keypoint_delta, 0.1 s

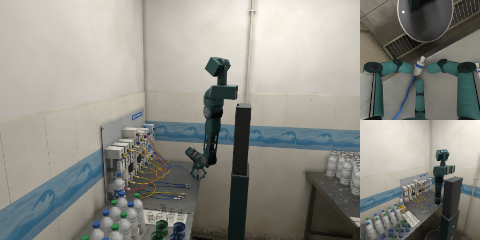R 160 840 1718, 4 99 -17, -93 -3 -37, 30, tips 0 -24 136, 20 12 136, -20 11 136. Base. Camera 849, 0 20 98, 100 -1 0

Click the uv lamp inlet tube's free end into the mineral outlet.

R496507498513499506505503502t500500500i500500500m500500500 B500500500
